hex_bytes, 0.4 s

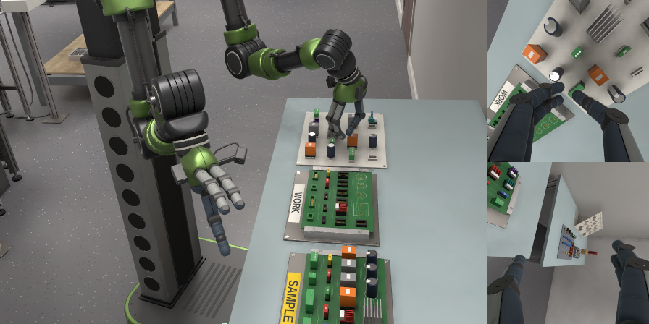R -68 530 635, 36 41 -84, 16 -91 -38, 126, tips 0 -75 146, 12 74 147, -12 74 147. L 211 708 1208, -12 99 -11, 87 15 46, 12, tips 0 15 145, 12 -14 146, -12 -14 146. Base. Camera 787, -4 54 84, 100 8 0

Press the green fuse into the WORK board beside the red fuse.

8048017FB800800800000800800800800800800800800800A36B1687B80C8127FFE82800800800800800800800800800800800800
